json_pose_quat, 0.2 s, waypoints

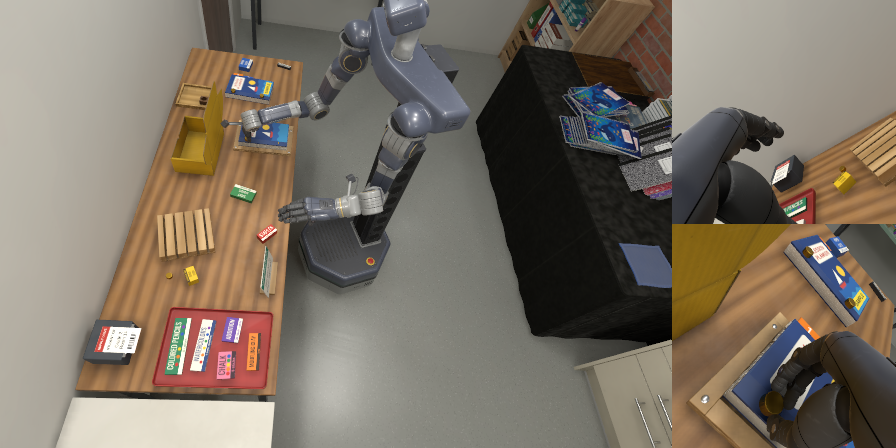R 461 -322 53, -1 1 -100, -15 -99 0, 14, tips 12 30 123, 22 65 125, 6 54 121, -10 43 56, -22 42 51. L 439 299 329, 56 -14 -82, -79 20 -57, 96, tips 15 12 123, 21 -106 124, 4 -106 125, -13 -107 122, -28 -104 102. Base. Camera 673 878 1322, -29 -45 -85, -93 34 14
{"right": {"position": [0.461, -0.322, 0.053], "rotation": [0.003, -0.997, 0.073, 0.006], "gripper": 0.014, "thumb": [0.012, 0.030, 0.123], "index": [0.022, 0.065, 0.125], "middle": [0.006, 0.054, 0.121], "ring": [-0.010, 0.043, 0.056], "little": [-0.022, 0.042, 0.051]}, "left": {"position": [0.439, 0.299, 0.329], "rotation": [0.185, -0.587, 0.752, -0.236], "gripper": 0.096, "thumb": [0.015, 0.012, 0.123], "index": [0.021, -0.106, 0.124], "middle": [0.004, -0.106, 0.125], "ring": [-0.013, -0.107, 0.122], "little": [-0.028, -0.104, 0.102]}, "base": [0.000, 0.000, 0.000]}

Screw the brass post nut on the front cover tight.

{"right": {"position": [0.464, -0.323, 0.053], "rotation": [0.003, -0.997, 0.071, 0.004], "gripper": 0.032, "thumb": [0.015, 0.024, 0.124], "index": [0.024, 0.068, 0.126], "middle": [0.007, 0.071, 0.125], "ring": [-0.010, 0.041, 0.063], "little": [-0.021, 0.039, 0.057]}, "left": {"position": [0.439, 0.298, 0.329], "rotation": [0.184, -0.582, 0.755, -0.240]}, "base": [0.000, 0.000, -0.001]}
